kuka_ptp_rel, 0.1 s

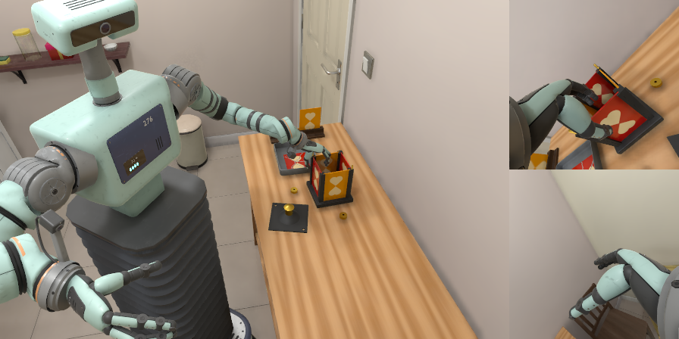R joints 3 77 25 127 -131 56 -86, 446 -341 582, 61 74 -27, 77 -63 1, 81, tips 13 -10 103, 18 89 104, 3 90 105. L joints -16 47 4 113 33 -76 77, 346 500 157, 10 8 -99, -77 -62 -13, 52, tips 13 -7 104, 20 -72 105, 6 -72 105. Torso joints 426. Base. Camera 709 -501 1008, -41 65 -63, 87 49 -6

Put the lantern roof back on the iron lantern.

R: PTP_REL {A1 -0.03, A2 0.01, A3 0.08, A4 0.00, A5 0.05, A6 0.02, A7 -0.03}
L: PTP_REL {A1 -1.04, A2 0.32, A3 0.73, A4 2.38, A5 -0.16, A6 -1.22, A7 0.74}
L: GRIP(52.1)
